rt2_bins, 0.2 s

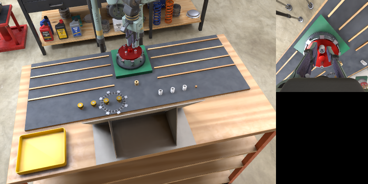R 510 29 128, 0 0 -100, 71 71 0, 27. Base. Camera 1438 -110 926, -60 10 -79, 20 98 -3

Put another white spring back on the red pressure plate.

0 131 130 141 128 128 126 197 128 128 128
